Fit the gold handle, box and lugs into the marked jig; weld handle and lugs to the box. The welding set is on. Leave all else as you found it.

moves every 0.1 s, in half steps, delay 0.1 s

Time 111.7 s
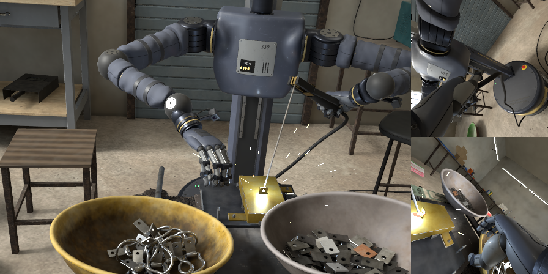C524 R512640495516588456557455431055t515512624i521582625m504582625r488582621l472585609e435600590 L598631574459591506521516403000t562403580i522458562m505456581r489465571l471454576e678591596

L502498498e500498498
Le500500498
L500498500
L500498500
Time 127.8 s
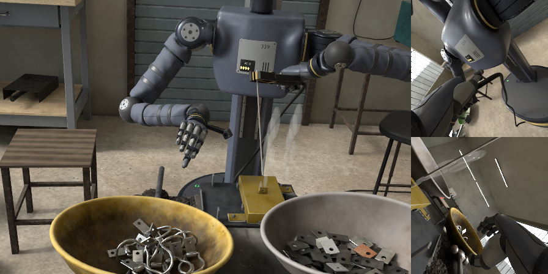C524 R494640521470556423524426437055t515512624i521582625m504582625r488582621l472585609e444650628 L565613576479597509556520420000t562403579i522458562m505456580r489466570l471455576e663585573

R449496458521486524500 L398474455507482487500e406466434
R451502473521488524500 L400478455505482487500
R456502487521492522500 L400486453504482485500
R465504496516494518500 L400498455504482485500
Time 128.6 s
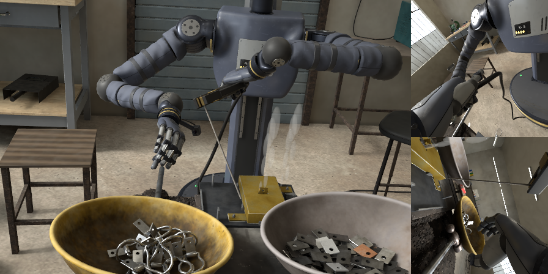C524 R478640514463564433549452427055t515512624i521582625m504582625r488582621l472585609e427629621 L526614558500599514578509438000t562403579i522458562m505456580r489466570l471454576e621575551

L484518484500494498500
L501512490
L507506495
L506502497500500504500
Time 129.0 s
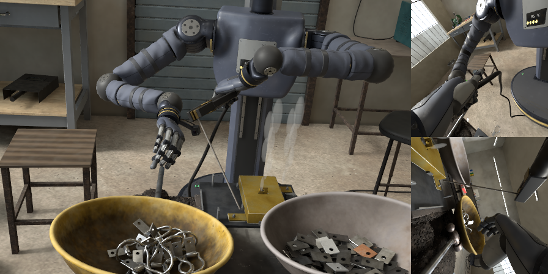C524 R477640514463564433549453427055t515512624i521582625m504582625r488582621l472585609e427628621 L523619555502599515580507441000t562403579i522458561m505456580r489466570l471454576e616577550

L504498500
hold
hold
hold
L506502499
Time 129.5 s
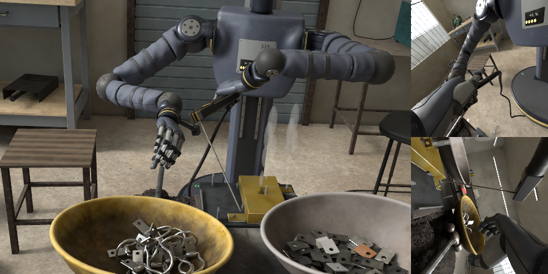C524 R477640514463564433549452427055t515512624i521582625m504582625r488582621l472585609e427628621 L524619555501599515580508441000t562403579i522458561m505456580r489466570l471454576e617578550

L514510496
L518512496
L516510496e514502502
L512506497
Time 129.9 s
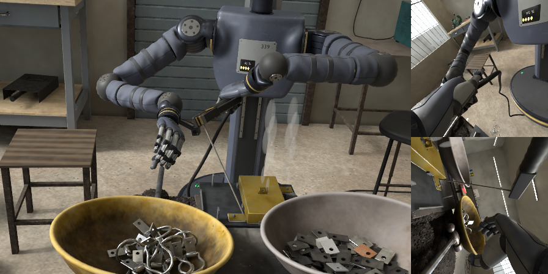C524 R477640514463564433549452427055t515512624i521582625m504582625r488582621l472585609e427628621 L527622554501599515580508441000t562403579i522458561m505456580r489466570l471454576e619580550

L506500499
L502498502
L502498502
L502498500
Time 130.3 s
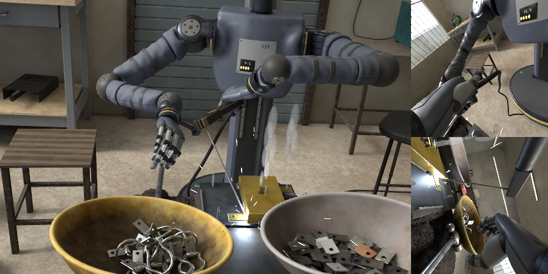C524 R477640514463564433549452427055t515512624i521582625m504582625r488582621l472585609e427628621 L528623554501599515580508441000t562403579i522458561m505456580r489466570l471454576e620580550

L502498500
hold
L502498502498498502500
hold
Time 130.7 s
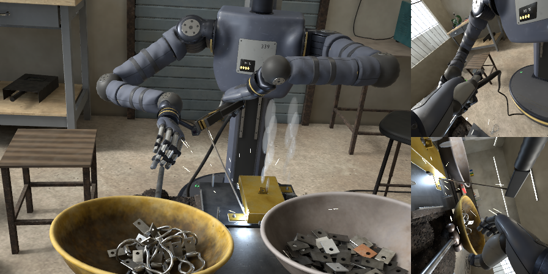C524 R477640514463564433549452427055t515512624i521582625m504582625r488582621l472585609e427628621 L528624554501599515580508441000t562403579i522458561m505456580r489466570l471454576e621580551

L502498500
L502498500r500500496
L502498500
hold
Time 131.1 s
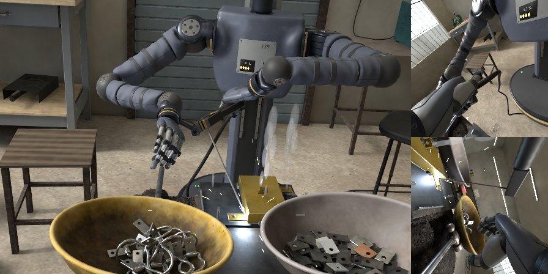C524 R477640514463564433549452427055t515512624i521582625m504582625r488582621l472585609e427628621 L528624554501599515581508441000t562403579i522458561m505456580r489466570l471454576e621580551

L502498500
hold
L502498502
hold
L502498500
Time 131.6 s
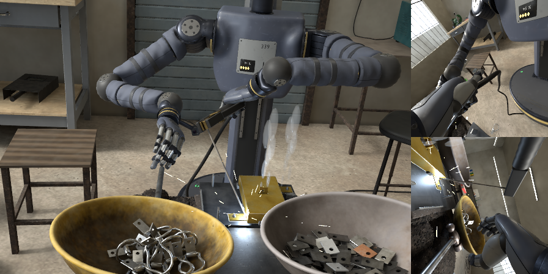C524 R477640514463564433549452427055t515512624i521582625m504582625r488582621l472585609e427628621 L529625554501599515581508441000t562403579i522458561m505456580r489466570l471454576e622581551

L502498500
hold
hold
L502498500
hold
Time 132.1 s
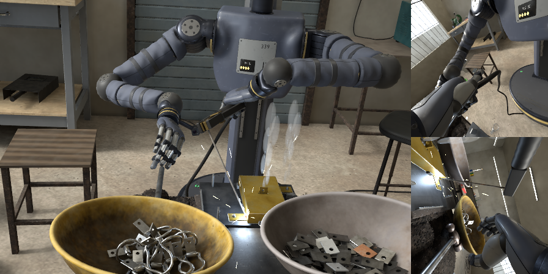C524 R477640514463564433549452427055t515512624i521582625m504582625r488582621l472585609e427628621 L529625554501599515581508441000t562403579i522458561m505456580r489466570l471454576e622581551

L502498502
hold
L502498500
L502498500
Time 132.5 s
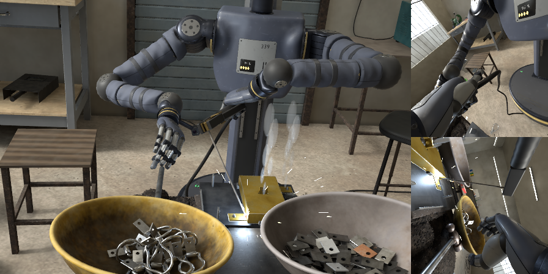C524 R477640514463564433549452427055t515512624i521582625m504582625r488582621l472585609e427628621 L529626554501599515581508441000t562403579i522458561m505456580r489466570l471454576e622581551

hold
L502498502
hold
hold
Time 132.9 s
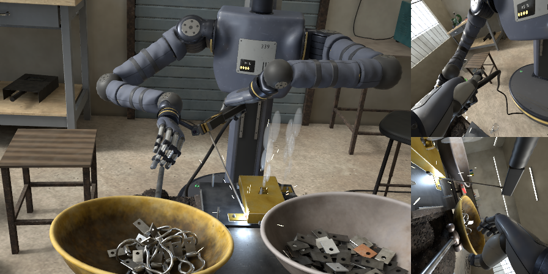C524 R477640514463564433549452427055t515512624i521582625m504582625r488582621l472585609e427628621 L530626554501599515581508441000t562403579i522458561m505456580r489466570l471454576e622582551

L502498500
hold
hold
L502498502
hold
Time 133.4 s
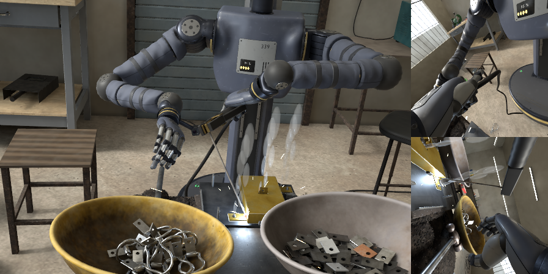C524 R477640514463564433549452427055t515512624i521582625m504582625r488582621l472585609e427628621 L530627554501599515581508441000t562403579i522458561m505456580r489466570l471454576e623582551

hold
L502498500
hold
L502498500
hold
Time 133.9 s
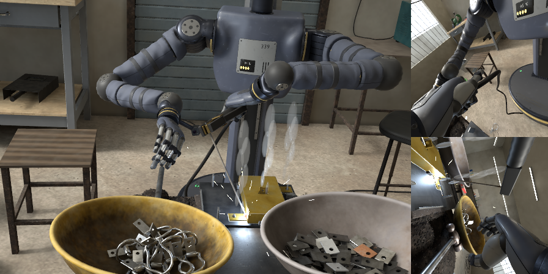C524 R477640514463564433549452427055t515512624i521582625m504582625r488582621l472585609e427628621 L530627554501599515581508441000t562403579i522458561m505456580r489466570l471454576e623582551

L502498502
hold
L502498502
L502498500
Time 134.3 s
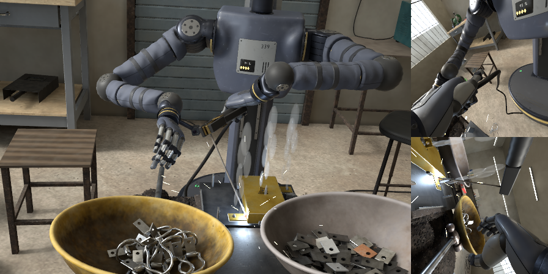C524 R477640514463564433549452427055t515512624i521582625m504582625r488582621l472585609e427628621 L530628554501599515581508441000t562403579i522458561m505456580r489466570l471454576e623583551

hold
L502498500
hold
L502498502
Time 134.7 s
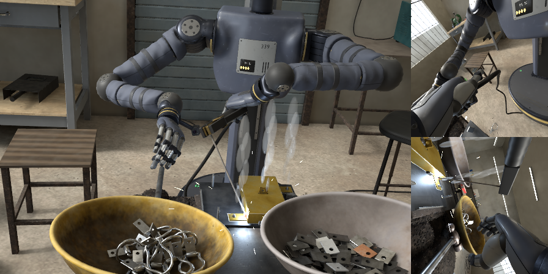C524 R477640514463564433549452427055t515512624i521582625m504582625r488582621l472585609e427628621 L531628554501599515581508441000t562403579i522458561m505456580r489466570l471454576e624583551

hold
L502498500
L502498500
L502498500
hold
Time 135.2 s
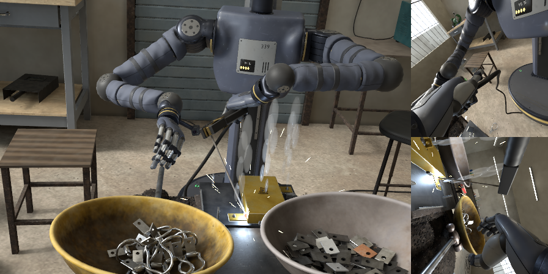C524 R477640514463564433549452427055t515512624i521582625m504582625r488582621l472585609e427628621 L531629554501599515581508441000t562403579i522458561m505456580r489466570l471454576e624583551

L502498500
hold
L502498500
L502498502
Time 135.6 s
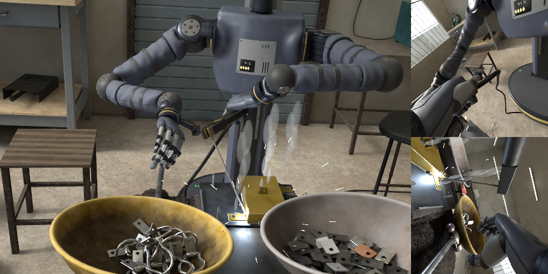C524 R477640514463564433549452427055t515512624i521582625m504582625r488582621l472585609e427628621 L531629554501599515581508441000t562403579i522458561m505456580r489466570l471454576e624583551

hold
L500498500
L502498500
L502498500
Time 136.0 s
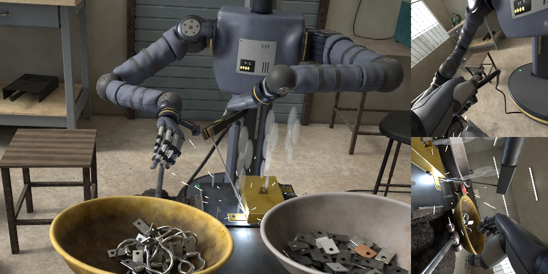C524 R477640514463564433549452427055t515512624i521582625m504582625r488582621l472585609e427628621 L532630554501599515581508441000t562403579i522458561m505456580r489466570l471454576e624584551

L502498500
L498494502
L485474508
L471454513e473470495
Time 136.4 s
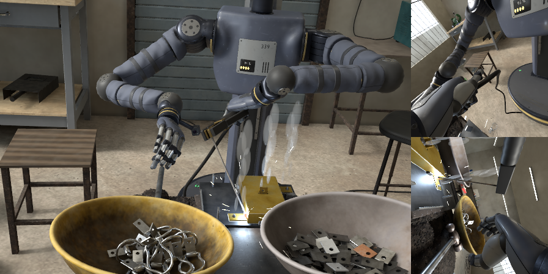C524 R477640514463564433549452427055t515512624i521582625m504582625r488582621l472585609e427628621 L531630554501599515581508441000t562403579i522458561m505456580r489466570l471454576e624584551

L475462511
hold
hold
hold
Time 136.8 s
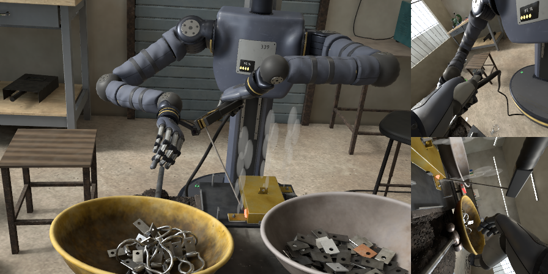C524 R477640514463564433549452427055t515512624i521582625m504582625r488582621l472585609e427629621 L527624556501599515581508442000t562403579i522458561m505456580r489466570l471454576e621580551

hold
hold
hold
L507514487
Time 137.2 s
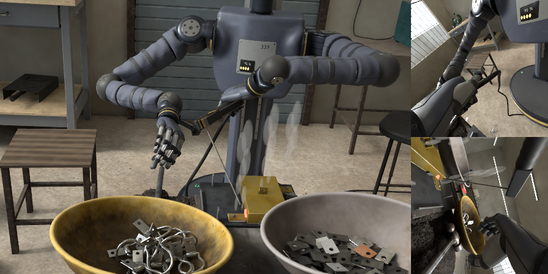C524 R477640514463564433549452427055t515512624i521582625m504582625r488582621l472585609e427629621 L527624556501599515581508442000t562403579i522458561m505456580r489466570l471454576e621580551

L513532476
L516532478
L515518488
L512506499
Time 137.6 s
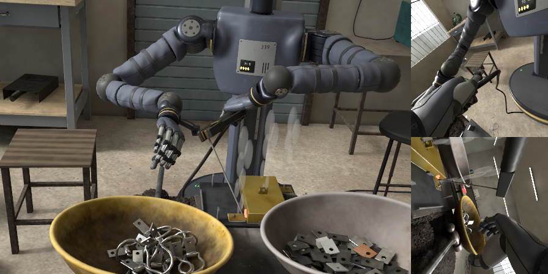C524 R477640514463564433549453427055t515512624i521582625m504582625r488582621l472585609e427629621 L530630552501599515581508442000t562403579i522458561m505456580r489466570l471454576e622584551

L506500501
L502498500
L502498500
L502498502
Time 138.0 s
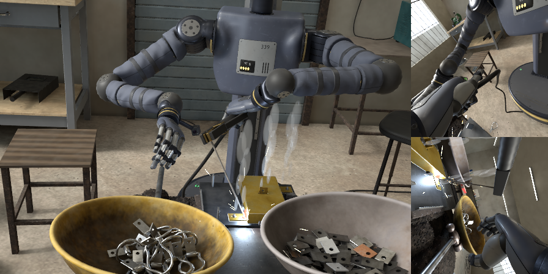C524 R477640514463564433549452427055t515512624i521582625m504582625r488582621l472585609e427629621 L531631552501599515581508442000t562403579i522458561m505456580r489466570l471454576e623585551

L502498502
hold
L502498500
hold
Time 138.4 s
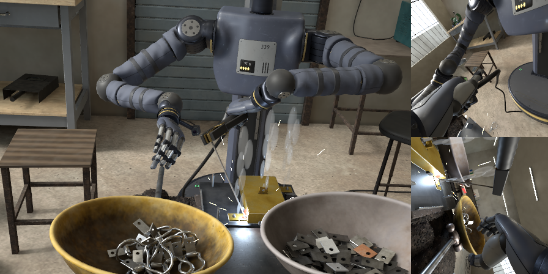C524 R477640514463564433549452427055t515512624i521582625m504582625r488582621l472585609e427629621 L531632552501599515581508442000t562403579i522458561m505456580r489466570l471454576e624585551

L502498500
hold
L502498502
L502498502
hold
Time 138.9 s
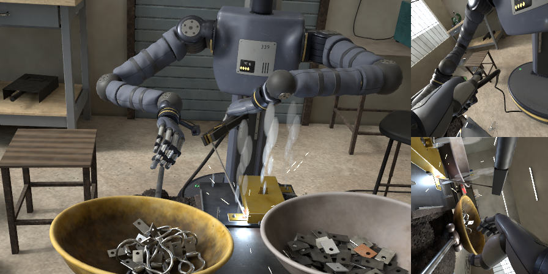C524 R477640514463564433549452427055t515512624i521582625m504582625r488582621l472585609e427629621 L532632552501599515581508442000t562403579i522458561m505456580r489466570l471454576e624585551

L500498500
L502498500
L502498500
L502498500
hold
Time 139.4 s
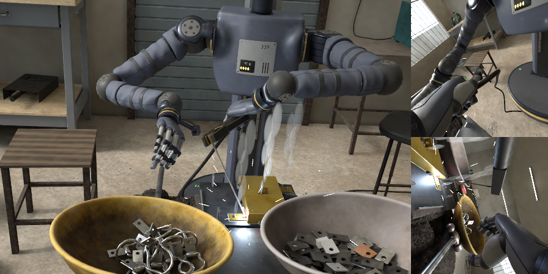C524 R477640514463564433549452427055t515512624i521582625m504582625r488582621l472585609e427629621 L532633552501599515581508442000t562403579i522458561m505456580r489466570l471454576e624586551

L502498500
L502498502
L502498502
hold
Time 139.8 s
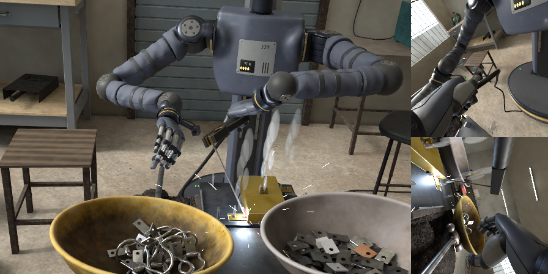C524 R477640514463564433549452427055t515512624i521582625m504582625r488582621l472585609e427629621 L532633552501599515581508442000t562403579i522458561m505456580r489466570l471454576e624586551

L500498500
L502498500
L502498500
L502498500
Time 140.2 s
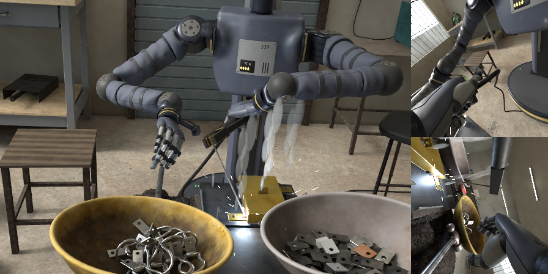C524 R477640514463564433549452427055t515512624i521582625m504582625r488582621l472585609e427629621 L533634552501599515581508442000t562403579i522458561m505456580r489466570l471454576e625586551

L500498502
L500498502e500496500
L502498500e500494498
L502498500e500496500
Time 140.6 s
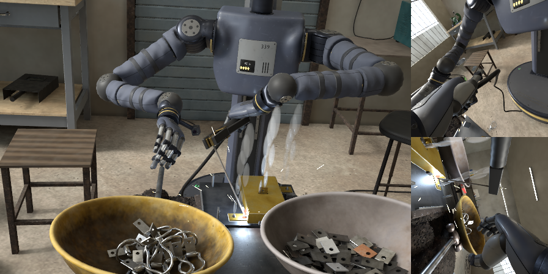C524 R477640514463564433549452427055t515512624i521582625m504582625r488582621l472585609e427628621 L533634552501599515581508442000t562403579i522458561m505456580r489466570l471454576e625586551

hold
L502498502
hold
L502498500
